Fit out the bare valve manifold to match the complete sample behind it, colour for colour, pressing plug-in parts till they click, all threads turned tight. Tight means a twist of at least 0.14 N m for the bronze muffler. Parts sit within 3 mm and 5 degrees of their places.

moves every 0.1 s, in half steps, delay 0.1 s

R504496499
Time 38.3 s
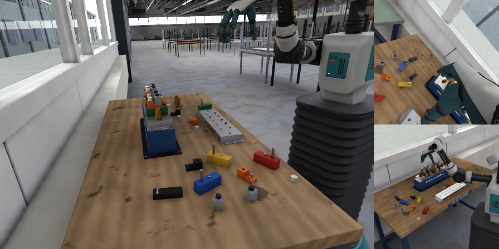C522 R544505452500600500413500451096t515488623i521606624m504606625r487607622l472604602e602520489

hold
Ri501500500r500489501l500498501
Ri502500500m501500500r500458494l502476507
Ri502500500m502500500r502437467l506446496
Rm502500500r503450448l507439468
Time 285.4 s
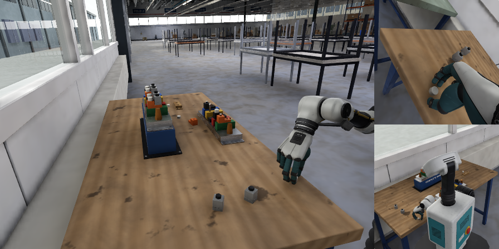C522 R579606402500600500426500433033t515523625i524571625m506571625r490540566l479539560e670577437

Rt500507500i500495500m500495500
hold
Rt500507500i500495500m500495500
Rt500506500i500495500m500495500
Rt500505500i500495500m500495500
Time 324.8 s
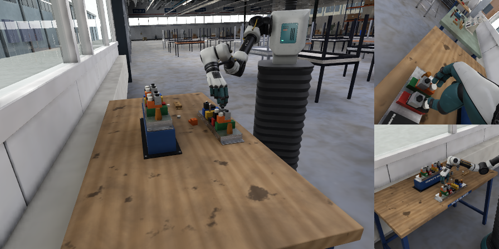C522 R535573500503600497521496402032t515523624i524570625m506570625r490540563l478540558e570548586

Rt500501500r500500502
Rr500500502l501500501
Rr500500502
R494498509t500488500i500512500m500512500l500499501
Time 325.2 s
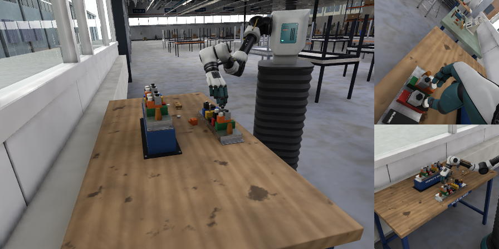C522 R535573500502600497522497403031t515524624i524570625m506570625r490540565l479540559e569548587

R482500523500498500500t500479500i500520500m500521500
R464504542498494501500i500518500
R447510559498492501500
R433516571497490500500l501500500
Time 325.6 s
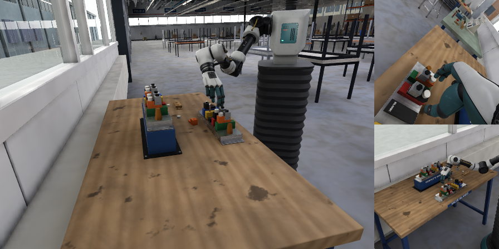C522 R530575505502600497525497403069t515505625i524589625m506589625r490540566l478539560e566548590

R427524579497490500500
R425532580498488501500
R428542578498488501500
R437552569498490501500
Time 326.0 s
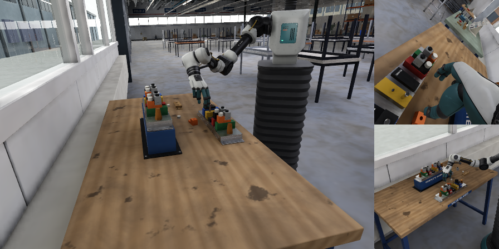C522 R515581520502600496532495405073t515503624i524591625m506591625r490540566l479539560e555547603

R448562558498492501500
R467562539
R484554522
R496534508
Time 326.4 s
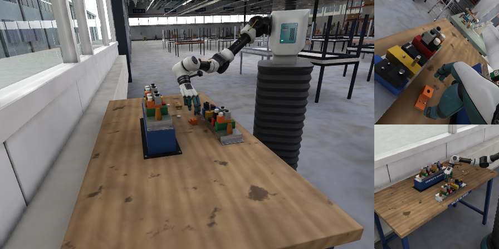C522 R505593530502600495536495407073t515503624i524591625m506591625r490540566l479539560e550545609

hold
R504500502
R504496502
hold
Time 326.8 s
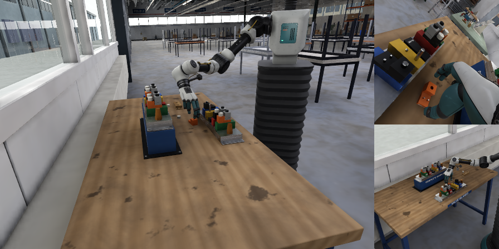C522 R504597530502600495536495407073t515503624i524591625m506591625r490540566l479539560e551545608

R503496500
R504508502500498500500
R504520502
R504534502
R504538502
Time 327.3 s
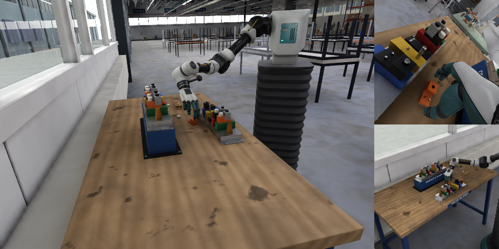C522 R504599531502600495537495407073t515503624i524591625m506591625r490540566l479539560e551545607

R504532502
R504520502
R504508502
R504502502
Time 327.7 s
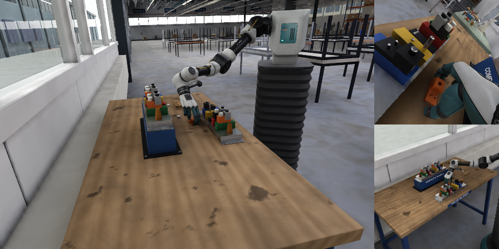C522 R504606530502600495537495407073t515503624i524591625m506591625r490540566l479539560e552545604

hold
hold
Rt500507500i500494500m500494500
Rt500513500i500488500m500488500
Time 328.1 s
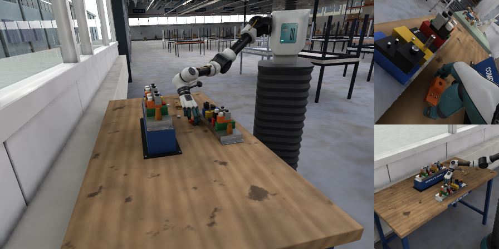C522 R504606530502600495537495407073t515503624i524591625m506591625r490540566l479539560e552544604

Ri500488500m500488500
Rt500512500i500490500m500490500
Rt500499500i500499500m500498500
Rt501510500i500497500m500497499r500500499l500500499
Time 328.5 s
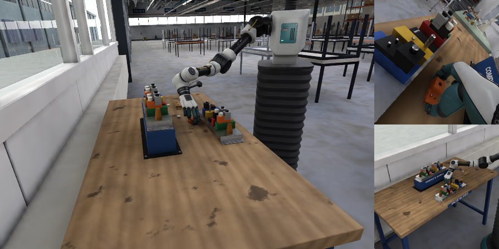C522 R504606531501600495537495407055t515509624i524579625m506579626r490540566l479539560e552544604

Rt501520498i499493499m500493498r500500497l500500497
Rt502529496i499488498m500489497
R504496502r500500497l501500497
R506482501t502529495i499487498m500487497r500500497l501501497
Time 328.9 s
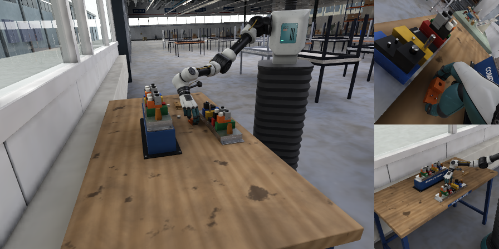C522 R504606530501600495537495407053t515510624i524578625m506579625r490540564l479539558e552544604

R506462501499502498500
R507440502500512500500i499486498r500500497l500500498
R512426503500522500500r500500497l500500498
R521428505500532500500
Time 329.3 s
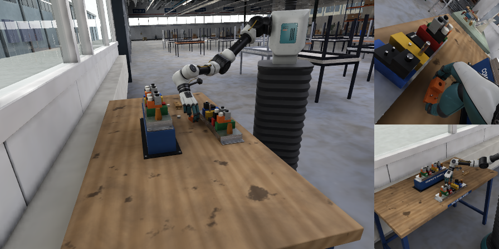C522 R505601530502600495534495406052t515511624i524578625m506579625r490540560l479540554e552546608

R524434502500540500500
R528444501500546500500m499486497r500501498l500501498
R530450500499550498500
R532456499499552498500
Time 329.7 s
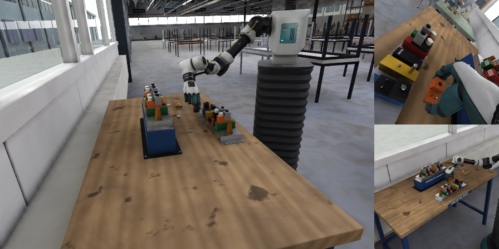C522 R509588531500600495509495401052t515511624i524578625m506579625r490540558l479540552e552551620

R532460499500556500500r499501499l500501499
R534464499500560500500
R536468498500562500500
R536470498500564500500r500502499
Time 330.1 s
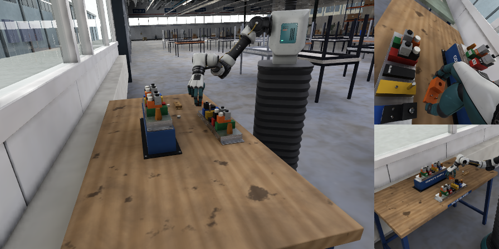C522 R514581531499600495472495404052t515511624i524578625m506578625r490542556l478541551e557557624

R536474498500564500500
R534478499501564502500
R537482500503564500500
R537486500502566499500
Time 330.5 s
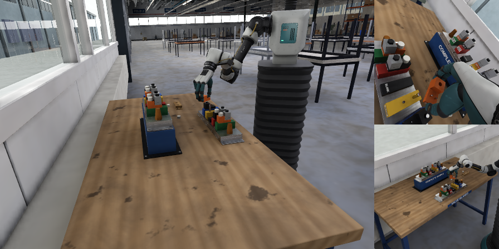C522 R521576531496600495434494425052t515511624i524578625m506578625r490543555l478542551e569564616

R536492498502564499500
R533500498503560500500
R532506499503554500500
R523516501503540500500
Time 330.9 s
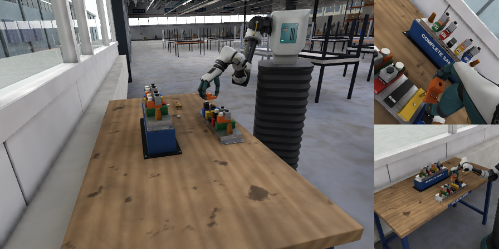C522 R527574530495600497408495461052t515511624i524578625m506578625r490543555l478542551e585567603

R516522501502524499500
R508516501500510500500
R504504502500504500500
hold
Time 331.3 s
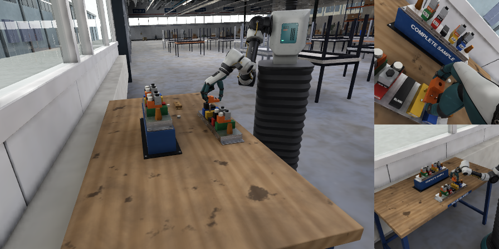C522 R530578530495600499402495480052t515511624i524578625m506578625r490543555l478542551e591567599

hold
R504496499
hold
hold
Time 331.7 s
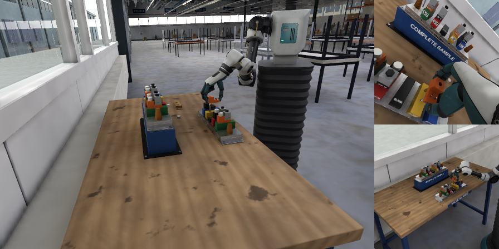C522 R530578530495600499402495480052t515511624i524578625m506578625r490543555l478542551e591567599

R500500500503500500500
R499504498
R499506498502500499500
R502506499
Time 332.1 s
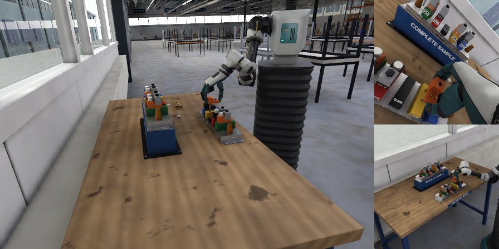C522 R530579530495600500402495480052t515511624i524578625m506578625r490543555l478542551e591567599

R503508500
R504512502
R504518502
R503526500
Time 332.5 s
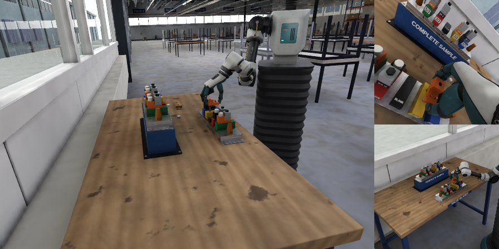C522 R530582530496600500402496480052t515511624i524578625m506579625r490543555l478542551e591567599

R503526500
R503524500
R503520500
R503518500
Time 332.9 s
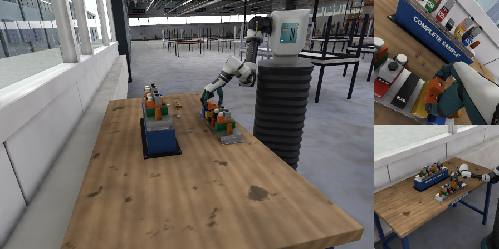C522 R529588530496600500402496480052t515511624i524578625m506579626r490543555l478542551e592568601

R503514500
R503510500
hold
R503500500
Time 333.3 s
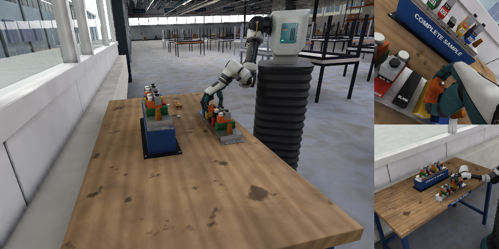C522 R529590530496600500402496480052t515511624i524578625m506578626r490543555l478542551e592569602

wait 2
Rt501514498i499493499m500493498
R503498500t500501500i500500501m500499500
Rt500498500i500502500m500502500
R503494500t500496500i500504500m500504500
R503478500t500494500i500508499m500509500r500499502l500499501
R501460504r500496503l501498505
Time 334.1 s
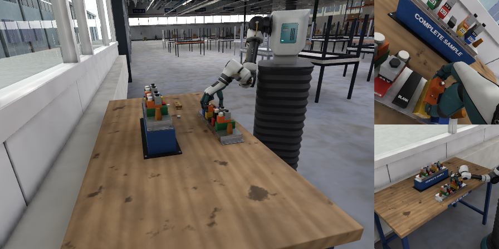C522 R530590530496600500402496480059t515508624i524582626m506582626r490543556l478542551e592569602

R487448519500506500500t500499500m500504500r500499505l500499504
R474450536500514500500i500501500r500499504l501498504
R471462539500516500500r500500506l500499504
R480480530500510500500t500501500l501499504
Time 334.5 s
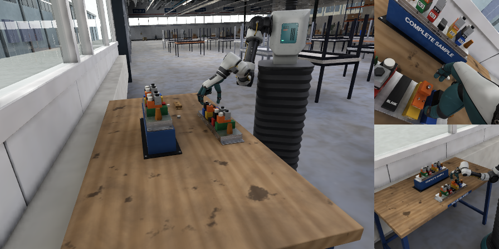C522 R527582533496600500401496484068t515505624i524588625m506588626r490541560l478540555e588568602

R490492517r500500504l500501503
Rl500500501
Rl500500501
hold
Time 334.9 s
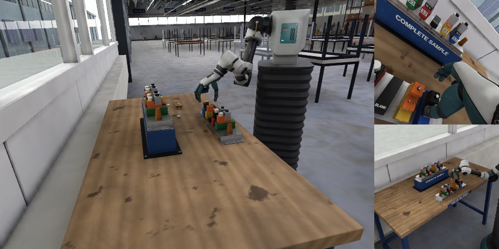C522 R524580537496600500401496489067t515505624i524587625m506588626r490540566l478539559e585567604

R503496500500502500500
hold
R503496500
R498490507500502500500t500512500i500487500m500488500
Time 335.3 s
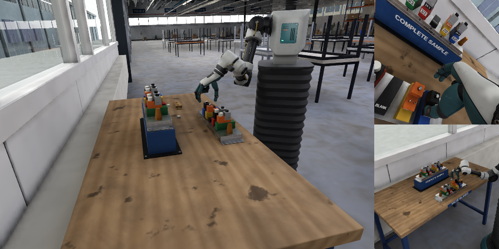C522 R524580537496600500401496490067t515505624i524587625m506588626r490540566l478539560e585567603

R490480517500506500500
R474478536500512500500t500512500i500488500m501488500
R458484558500520500500t500509500
R443494577500528500500t500502500i500496500m500495500
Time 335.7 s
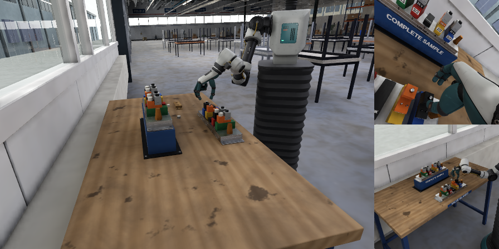C522 R520578541496600501400496495041t515518624i524574625m506575626r490540566l478539560e582567605

R434502586500532500500t500503500
R432508590500534500500m500497499
R433512591499534498500t501511498i499495499m500494498r500500498l501501498
R434516589499534498500t501503499i500498500m500498499r500499500l501500500
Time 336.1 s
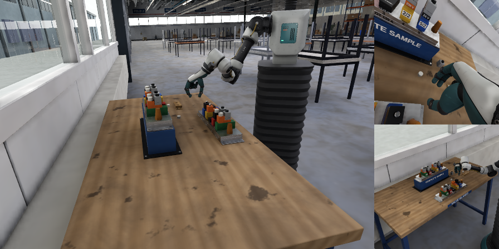C522 R507579558497600501402497517034t515522624i524571625m506570625r490540566l478539560e569565617

R432518590502534499500t500499500i500501500m500502500r500500501
R434520589502534499500m500503501l500500501
R435522587500534500500m500502501
R434524586500534500500
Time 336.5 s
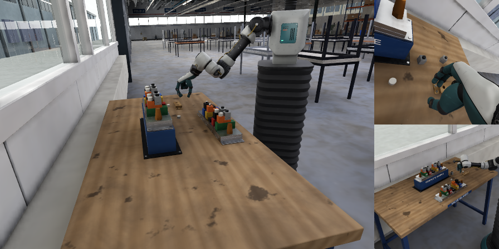C522 R493584576499600501408498540032t515523624i524571625m506570625r490540566l479539560e556558633

R434526586499532498500
R434528589499532498500
R435530587500532500500
R439532582500532500500
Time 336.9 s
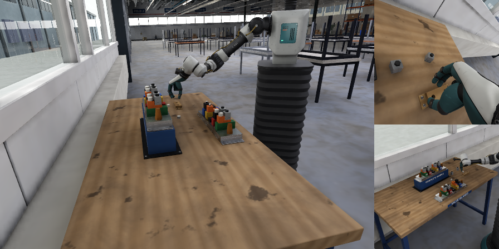C522 R480590593500600501419500559033t515523624i524571625m506571625r490540566l479539560e548548644

R445534573500530500500
R457534556498522501500
R473534537498514501500
R489524518501506502500
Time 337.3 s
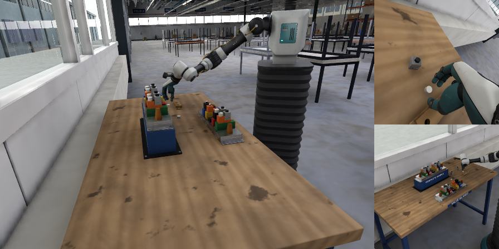C522 R470597606501600500431500572033t515523624i524571625m506571625r490540566l479539560e545544646

R499510506
R503500500
hold
hold
R503510500500502500500
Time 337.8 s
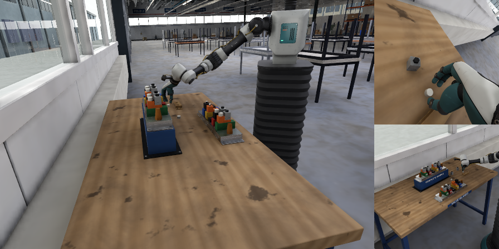C522 R468600608500600501433500574033t515523624i524571625m506571625r490540566l479539560e546546645

R503524500497502500500
R503528498
R502522499
R504512499
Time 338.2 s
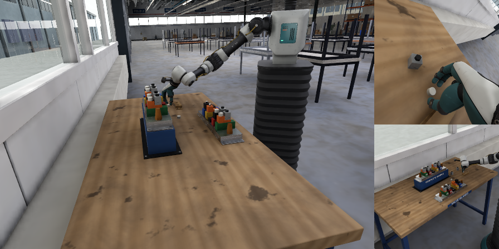C522 R468604608500600499433501575033t515523624i524571625m506571625r490540566l479539560e547548643

hold
R503496500501500502500
hold
hold
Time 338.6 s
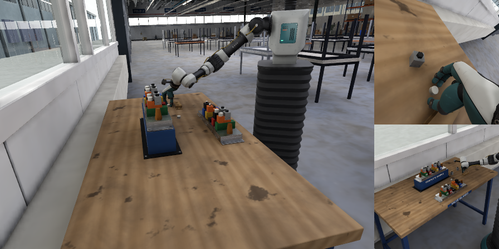C522 R468606608500600500433500575033t515523624i524571625m506571625r490540566l479539560e548549642

hold
Rt500505500i500496500m500495500
hold
Ri500496500m500495500
Rt500504500i500496500m500495500
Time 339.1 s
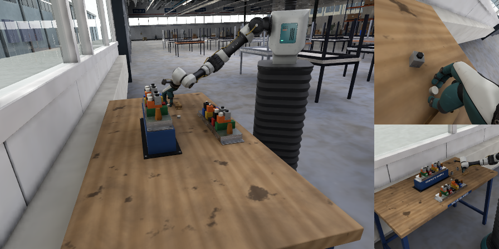C522 R468606608500600500433500575025t515527624i524567625m506566625r490540566l479539560e548549642

Ri500496500m500495500
Rt500503500i500496500m500495500
Rt500503500i500496500m500495500
Rt500504500i500496500m500495500
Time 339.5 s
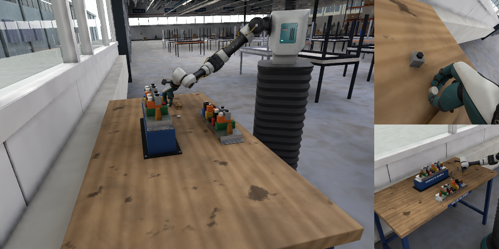C522 R468606608500600500433500575017t515530624i524563625m506561626r490540566l479539560e548549642

Rt500499500i500496500m500500499
hold
Rt501510497i499497499m500494497r500500499l500500499
Rt502521493i498494497m499489496r500500497l500500497
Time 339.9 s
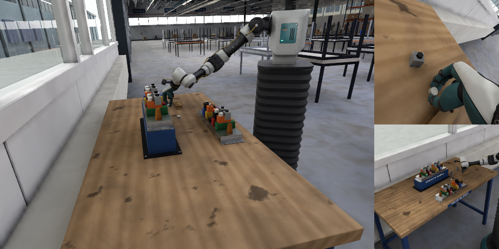C522 R468606608500600500433500575016t515529624i524560625m506560625r490540566l479539560e548549642

hold
Rt501518494i499492497r500500497l501500497
Rt501517495r500500497l501501498
R503494500r500500497l501501498
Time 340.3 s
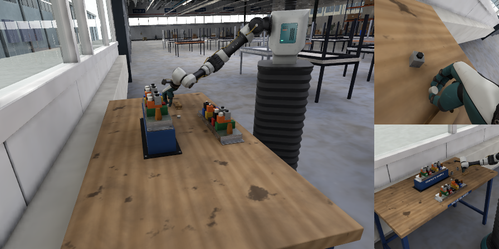C522 R468606608500600500433500575012t516533624i524560625m505558625r490540563l479539556e548549642

R503482500r500500497l500500498
R503464498
R514448485500494500500r500501497l500500498
R534440465500482500500
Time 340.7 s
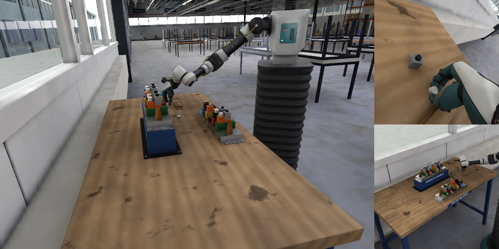C522 R468602608500600500433500575011t516533624i524560625m505558625r490540560l479540554e547547643

R552440442500472500500
R565444427500468500500t500519494i498491497m500490496r499501498l500501498
R569448419500464500500t501521492i498489496m500489495
R573454417499462498500t501523491i498488496m500487494
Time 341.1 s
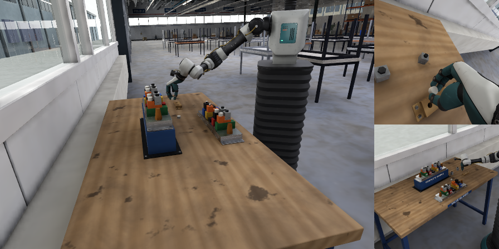C522 R478591596499600500421500561011t516533624i524560625m506558625r490542557l479541552e546545648

R573458414500462497500r500502499l500501499
R573462414500462497500
R573464414500462500500
R573466414500460500500
